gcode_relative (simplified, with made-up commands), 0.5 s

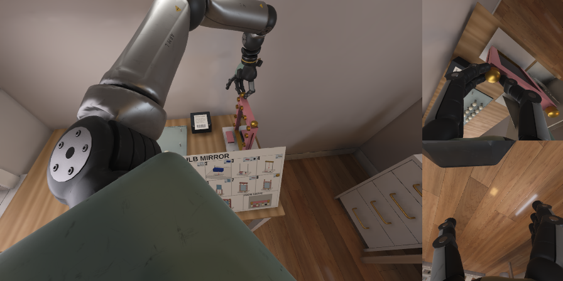R 92 -351 411, 0 -12 -99, 100 4 -1, 126, tips 0 -79 143, 23 77 145, 0 78 144, -23 78 145. L 632 435 1055, -1 0 -100, -5 -100 0, 22, tips 0 20 145, 23 -13 146, 0 -20 146, -23 -80 143. Base. Head 49 53. Camera 102 56 1527, 40 45 -80, 75 -66 0

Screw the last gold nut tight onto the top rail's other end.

T2 G91 G1 X0.4 Y-2.4 Z0.0 A-0.1 B-0.4 C24.6 S32.9
T2 M100 (thumb) 0.0 6.5 -0.7
T2 M100 (index) 0.0 -8.5 -0.1
T2 M100 (middle) 0.0 -5.7 0.1
T2 M100 (ring) 0.0 -7.1 -4.1
